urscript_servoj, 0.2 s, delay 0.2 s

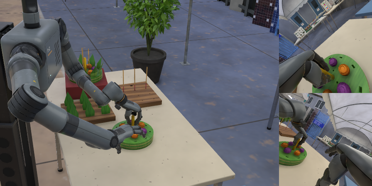R joints 50 85 -89 109 -125 -18 -156, 470 -165 172, 29 41 -87, 66 57 49, 96, tips 17 -13 122, 29 106 123, 6 107 125, -18 107 121. L joints 9 27 -52 109 -14 -85 78, 474 103 93, -1 2 -100, -94 -35 0, 11, tips 17 -31 123, 24 -57 124, 6 -60 125, -14 -43 56. Torso joints 767. Base. Camera 547 -1357 1038, -3 88 -47, 100 5 3
servoj([0.8704, 1.4878, -1.5512, 1.9070, -2.1805, -0.3089, -2.7194]) # right
rq_move(0) # right
set_thumb([0.017, -0.013, 0.122]) # right
set_index([0.029, 0.106, 0.123]) # right
set_middle([0.006, 0.107, 0.125]) # right
set_ring([-0.018, 0.107, 0.121]) # right
servoj([0.1497, 0.4667, -0.9089, 1.8977, -0.2371, -1.4798, 1.3622]) # left
rq_move(226) # left
set_thumb([0.017, -0.031, 0.123]) # left
set_index([0.024, -0.057, 0.124]) # left
set_middle([0.006, -0.060, 0.125]) # left
set_ring([-0.014, -0.043, 0.056]) # left
set_torso([0.767])
set_base([0.000, 0.000, 0.0000])

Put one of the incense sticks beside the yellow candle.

set_index([0.029, 0.106, 0.124]) # right
servoj([0.1496, 0.4668, -0.9090, 1.8974, -0.2373, -1.4789, 1.3625]) # left
rq_move(180) # left
set_thumb([0.017, -0.024, 0.123]) # left
set_index([0.025, -0.069, 0.124]) # left
set_middle([0.006, -0.070, 0.125]) # left
set_ring([-0.013, -0.040, 0.063]) # left
set_base([0.000, 0.000, 0.0002])
